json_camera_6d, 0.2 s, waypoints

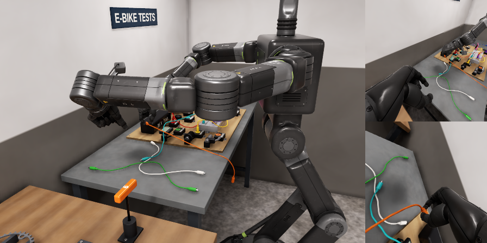R -167 4 1324, -6 76 65, -98 6 -16, 1, tips 14 36 124, 16 59 125, 7 45 63, -10 43 56, -22 42 51. L -189 8 866, 47 63 62, 62 26 -74, 10, tips 15 -29 124, 15 -65 126, 6 -44 74, -10 -40 65, -22 -39 59. Base. Camera 1421, -2 -94 -35
{"right": {"position": [-0.167, 0.004, 1.324], "rotation": [0.164, 0.646, -0.745, -0.985, 0.061, -0.164], "gripper": 0.001, "thumb": [0.014, 0.036, 0.124], "index": [0.016, 0.059, 0.125], "middle": [0.007, 0.045, 0.063], "ring": [-0.010, 0.043, 0.056], "little": [-0.022, 0.042, 0.051]}, "left": {"position": [-0.189, 0.008, 0.866], "rotation": [0.626, -0.731, 0.273, 0.625, 0.260, -0.736], "gripper": 0.010, "thumb": [0.015, -0.029, 0.124], "index": [0.015, -0.065, 0.126], "middle": [0.006, -0.044, 0.074], "ring": [-0.010, -0.040, 0.065], "little": [-0.022, -0.039, 0.059]}, "base": [0.000, 0.000, 0.000]}

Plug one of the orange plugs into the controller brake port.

{"right": {"position": [-0.178, -0.017, 1.279], "rotation": [0.118, 0.560, -0.820, -0.993, 0.046, -0.111], "gripper": 0.000, "thumb": [0.016, 0.048, 0.120], "index": [0.017, 0.047, 0.121], "middle": [0.007, 0.045, 0.063], "ring": [-0.010, 0.043, 0.056], "little": [-0.021, 0.042, 0.051]}, "left": {"position": [-0.190, 0.008, 0.865], "rotation": [0.626, -0.731, 0.273, 0.625, 0.260, -0.736], "gripper": 0.010, "thumb": [0.015, -0.028, 0.124], "index": [0.016, -0.064, 0.125], "middle": [0.006, -0.044, 0.074], "ring": [-0.010, -0.040, 0.065], "little": [-0.021, -0.039, 0.059]}, "base": [0.000, 0.000, 0.000]}
